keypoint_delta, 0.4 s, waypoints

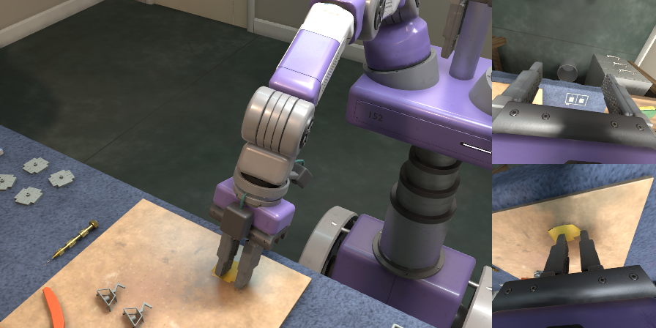R -14 566 470, -24 95 -21, 82 8 -57, 21. L 316 322 621, 0 100 0, 85 0 -53, 94. Camera 1493, 0 63 78, 100 0 0

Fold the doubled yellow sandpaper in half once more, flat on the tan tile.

R500508500504500497496500502
